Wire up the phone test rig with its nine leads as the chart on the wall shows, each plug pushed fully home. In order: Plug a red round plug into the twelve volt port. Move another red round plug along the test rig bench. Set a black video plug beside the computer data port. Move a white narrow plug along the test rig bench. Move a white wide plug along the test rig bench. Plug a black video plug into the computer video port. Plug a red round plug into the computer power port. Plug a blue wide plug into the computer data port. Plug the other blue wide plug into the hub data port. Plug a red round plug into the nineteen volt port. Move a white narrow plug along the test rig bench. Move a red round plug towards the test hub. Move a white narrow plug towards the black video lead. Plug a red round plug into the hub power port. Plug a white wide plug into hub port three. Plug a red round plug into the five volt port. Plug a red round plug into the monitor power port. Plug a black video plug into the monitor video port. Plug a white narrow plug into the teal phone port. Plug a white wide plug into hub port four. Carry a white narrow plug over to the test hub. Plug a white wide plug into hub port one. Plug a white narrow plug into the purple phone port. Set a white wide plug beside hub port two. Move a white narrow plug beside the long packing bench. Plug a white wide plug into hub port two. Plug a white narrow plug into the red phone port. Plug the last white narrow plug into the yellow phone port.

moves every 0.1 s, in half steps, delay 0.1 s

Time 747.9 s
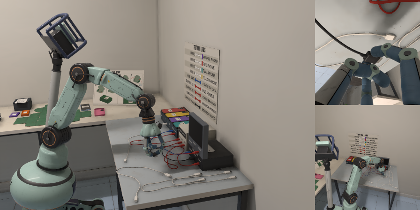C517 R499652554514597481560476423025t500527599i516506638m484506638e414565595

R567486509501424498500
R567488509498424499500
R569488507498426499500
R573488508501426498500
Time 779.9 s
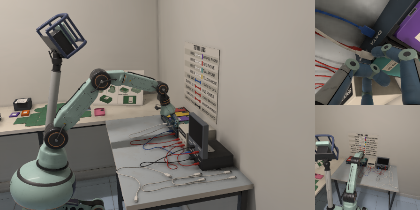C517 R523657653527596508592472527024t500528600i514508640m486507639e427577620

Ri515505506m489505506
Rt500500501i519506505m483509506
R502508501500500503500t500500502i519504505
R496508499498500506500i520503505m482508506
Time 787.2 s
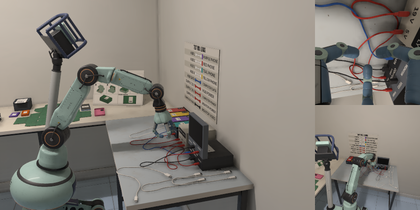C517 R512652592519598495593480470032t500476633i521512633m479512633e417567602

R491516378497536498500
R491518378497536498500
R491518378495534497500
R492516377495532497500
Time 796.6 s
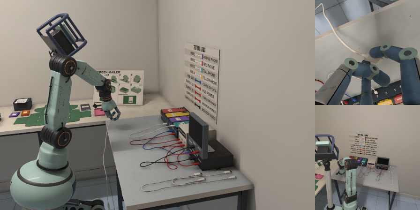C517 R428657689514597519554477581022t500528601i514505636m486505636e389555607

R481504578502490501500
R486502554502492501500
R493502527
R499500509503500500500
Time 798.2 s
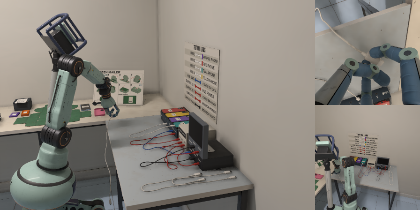C517 R425657701512597521550476583022t500528601i514505636m486505636e392557615

hold
hold
hold
hold
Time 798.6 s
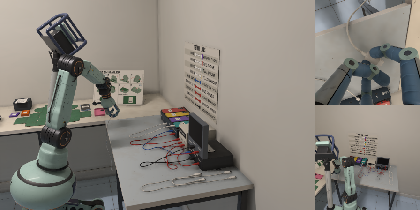C517 R425657701512597521550476583022t500528601i514505636m486505636e392557615

hold
hold
hold
hold
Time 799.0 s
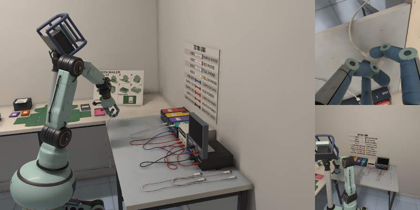C517 R425657701512597521550476583022t500528601i514505636m486505636e392557615

hold
hold
hold
hold
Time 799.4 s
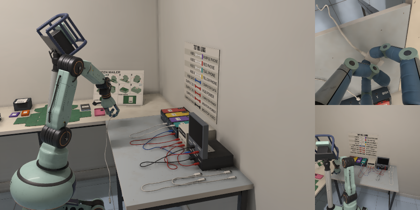C517 R425657701512597521550476583022t500528601i514505636m486505636e392557615

hold
hold
hold
hold
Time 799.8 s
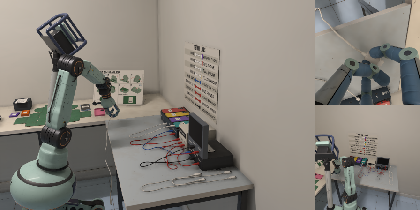C517 R425657701512597521550476583022t500528601i514505636m486505636e392557615

hold
hold
hold
hold
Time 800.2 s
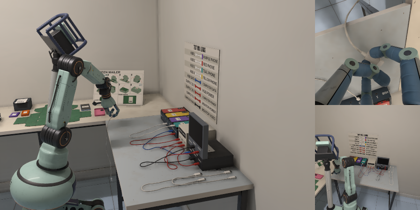C517 R425657701512597521550476583022t500528601i514505636m486505636e392557615

hold
hold
hold
hold
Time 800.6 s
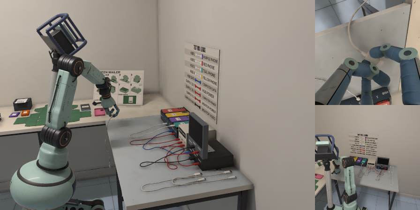C517 R425657701512597521550476583022t500528601i514505636m486505636e392557615

hold
hold
hold
hold
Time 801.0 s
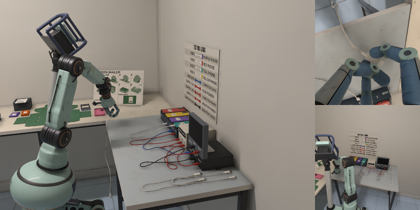C517 R425657701512597521550476583022t500528601i514505636m486505636e392557615

hold
hold
hold
hold
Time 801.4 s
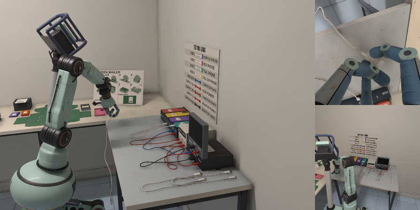C517 R425657701512597521550476583022t500528601i514505636m486505636e392557615

hold
hold
hold
hold
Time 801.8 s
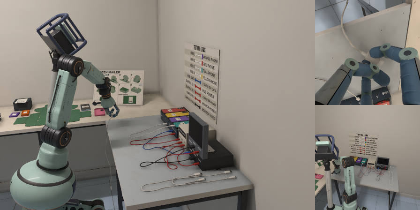C517 R425657701512597521550476583022t500528601i514505636m486505636e392557615

hold
hold
hold
hold
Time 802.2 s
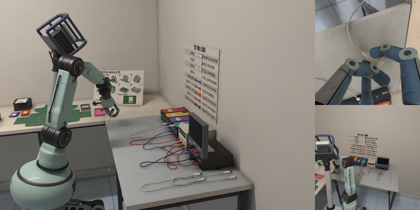C517 R425657701512597521550476583022t500528601i514505636m486505636e392557615

hold
hold
hold
hold
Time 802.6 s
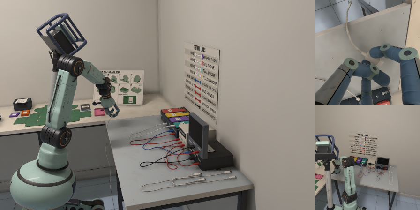C517 R425657701512597521550476583022t500528601i514505636m486505636e392557615

hold
hold
hold
hold
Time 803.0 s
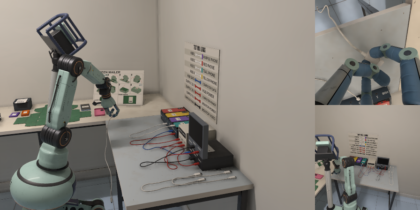C517 R425657701512597521550476583022t500528601i514505636m486505636e392557615

hold
hold
hold
hold
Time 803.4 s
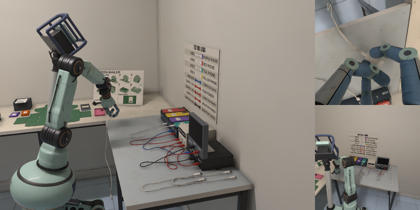C517 R425657701512597521550476583022t500528601i514505636m486505636e392557615

hold
hold
hold
hold
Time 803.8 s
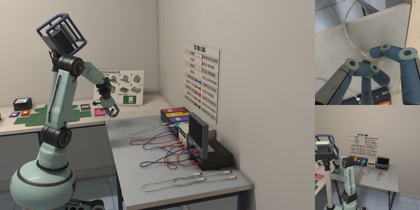C517 R425657701512597521550476583022t500527601i514505636m486505636e392557615

hold
hold
hold
hold
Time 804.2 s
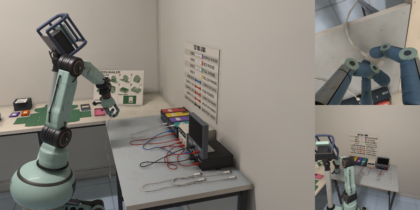C517 R425657701512597521550476583022t500528601i514505636m486505636e392557615

hold
hold
hold
hold
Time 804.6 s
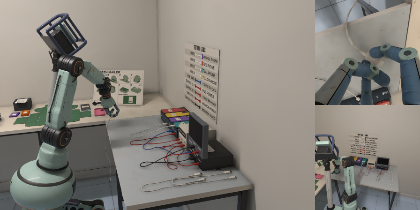C517 R425657701512597521550476583022t500528601i514505636m486505636e392557615

hold
hold
hold
hold
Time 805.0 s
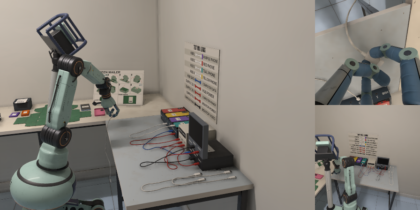C517 R425657701512597521550476583022t500528601i514505636m486505636e392557615

hold
hold
hold
hold
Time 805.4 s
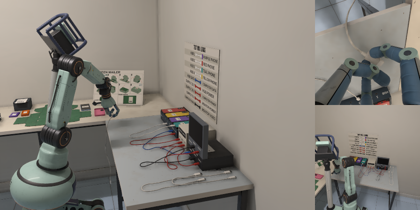C517 R425657701512597521550476583022t500528601i514505636m486505636e392557615

hold
hold
hold
hold
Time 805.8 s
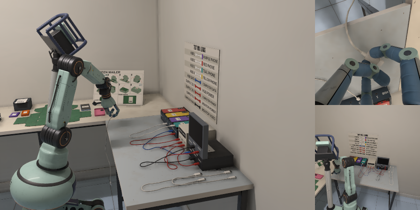C517 R425657701512597521550476583022t500528601i514505636m486505636e392557615

hold
hold
hold
hold
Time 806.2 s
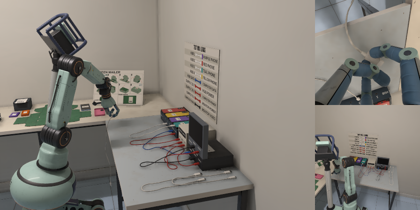C517 R425657701512597521550476583022t500528601i514505636m486505636e392557615

hold
hold
hold
hold
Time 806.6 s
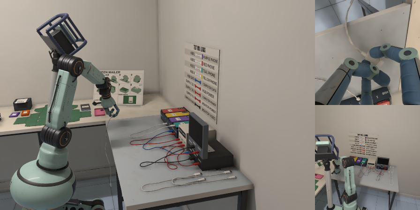C517 R425657701512597521550476583022t500528601i514505636m486505636e392557615

hold
hold
hold
hold
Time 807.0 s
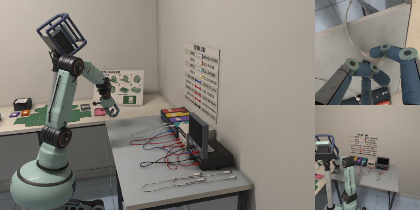C517 R425657701512597521550476583022t500528601i514505636m486505636e392557615

hold
hold
hold
hold
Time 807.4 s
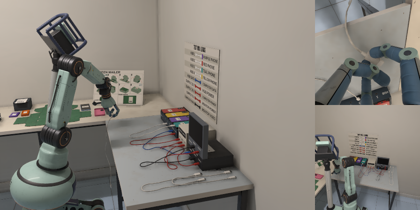C517 R425657701512597521550476583022t500528601i514505636m486505636e392557615

hold
hold
hold
hold
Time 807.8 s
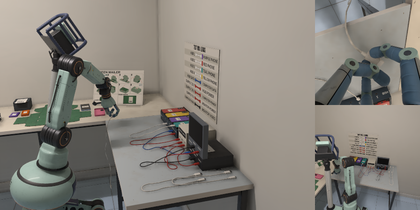C517 R425657701512597521550476583022t500528601i514505636m486505636e392557615

hold
hold
hold
hold
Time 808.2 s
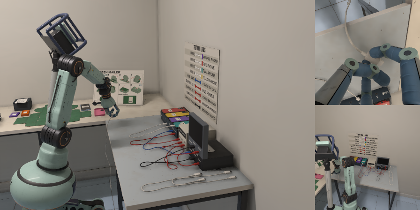C517 R425657701512597521550476583022t500528601i514505636m486505636e392557615

hold
hold
hold
hold
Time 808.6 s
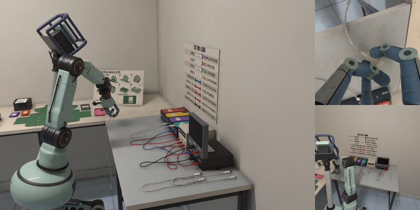C517 R425657701512597521550476583022t500528601i514505636m486505636e392557615

hold
hold
hold
hold
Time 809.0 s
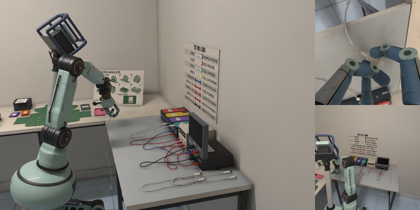C517 R425657701512597521550476583022t500528601i514505636m486505636e392557615

hold
hold
hold
hold
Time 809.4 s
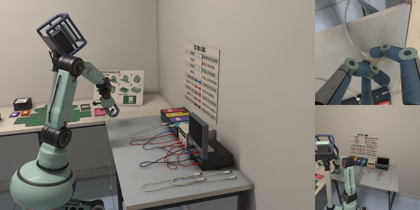C517 R425657701512597521550476583022t500528601i514505636m486505636e392557615

hold
hold
hold
hold
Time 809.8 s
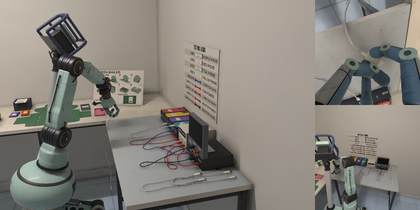C517 R425657701512597521550476583022t500528601i514505636m486505636e392557615

R501498498
R501484491503500500500
R501466481505500496500
R503444465509500494500
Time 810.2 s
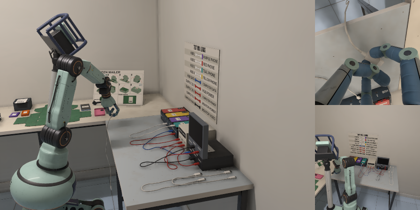C517 R425654699514596523549474583022t500528601i514505636m486505636e390556611

R506428457512500494500
R507422453513500492500
R507420453513500492500
R508418451513500492500
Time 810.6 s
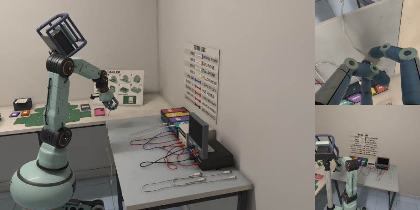C517 R426637689519593532547462580022t500528601i514505636m486505636e382554593

R509422453512500494500
R508422454512500494500
R508420451511500491500
R507418453513500492500
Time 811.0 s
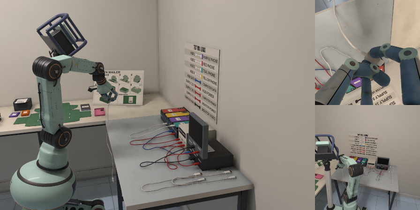C517 R428622680523589540545454576022t500528601i514505636m486505636e375555581

R508420454513500492500
R509418457513500492500
R508416461513500492500
R508414469517502490500
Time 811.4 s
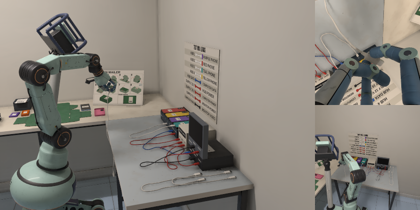C517 R430602670529582550542442570022t500528601i514505636m486505636e362558568

R507412473521502488500
R506412477522500486500
R506410482522500486500
R506412485522500486500
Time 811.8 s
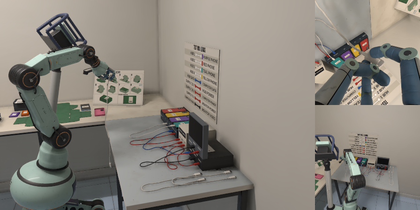C517 R431582665537569562536428560022t500528601i514505636m486505636e352561564

R508408486523500485500
R507408487525500486500
R507410487525500486500
R507410487525500486500
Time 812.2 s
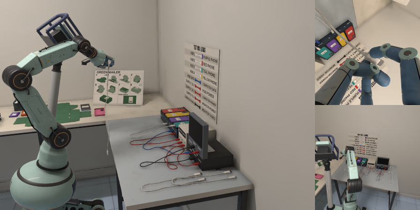C517 R432562662543553573527415546022t500528601i514505636m486505636e342562568

R507408487525500486500
R510408490522500486500
R512408494521500488500
R514410498521500488500
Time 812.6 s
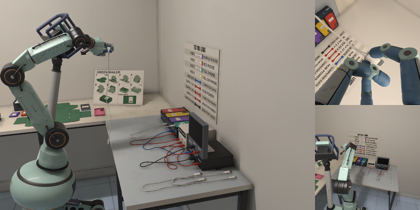C517 R434541660548537580519407532022t500528601i514504636m486504636e332560588

R513410499520500490500
R513412499519500491500
R513416502517500490500
R512436504513498492500
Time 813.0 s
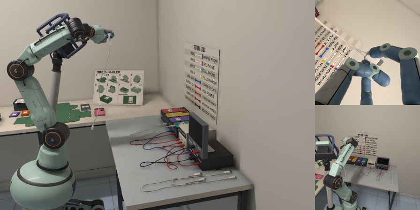C517 R436524660550524583512403521022t500528601i514504636m486504635e333559603

R507458500511498495500
R504480501
hold
hold
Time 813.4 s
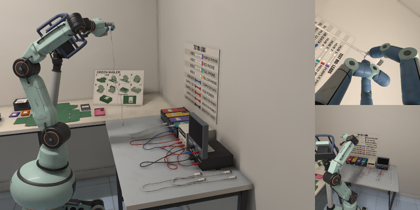C517 R438516661550518585509402516022t500528601i514504636m486504636e338557610

hold
hold
hold
hold
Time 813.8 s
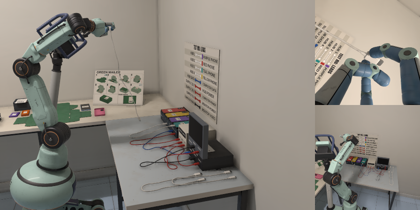C517 R438516661550518585509402515022t500528601i514504636m486504636e337558610

hold
hold
hold
hold
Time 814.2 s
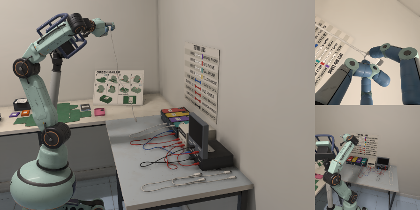C517 R438516661550518585509402515022t500528601i514504636m486504636e337558610

hold
hold
hold
hold
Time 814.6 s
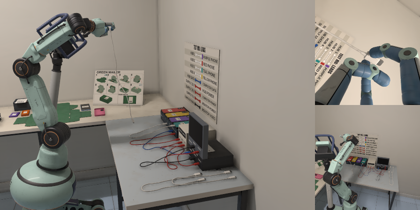C517 R438516661550518585509402515022t500528601i514504636m486504636e337558610

hold
hold
hold
hold
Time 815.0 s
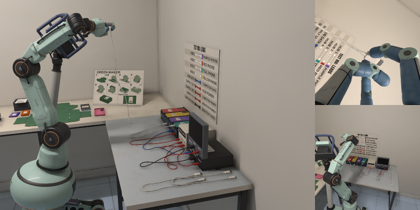C517 R438516661550518585509402515022t500528601i514504636m486504636e337558610

hold
hold
hold
hold
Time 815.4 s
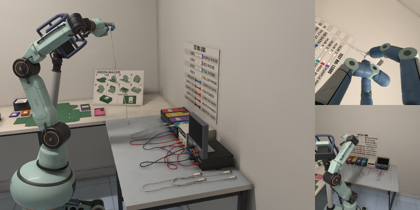C517 R438516661550518585509402515022t500528601i514504636m486504636e337558610

hold
hold
hold
hold
